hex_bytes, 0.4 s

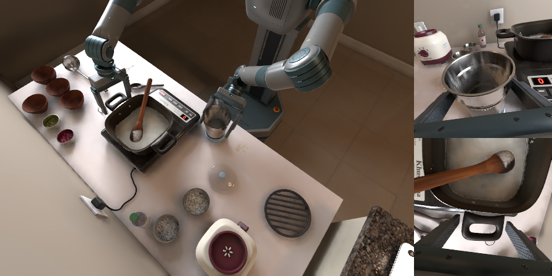R -378 737 545, -11 99 -13, -65 -17 -74, 113. L 40 780 453, -50 43 -76, -83 1 55, 122. Camera 867, 1 89 46, 100 -1 0

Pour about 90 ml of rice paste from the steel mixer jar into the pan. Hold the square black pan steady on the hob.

8068058088078037FF6E18017F68028008008005C0
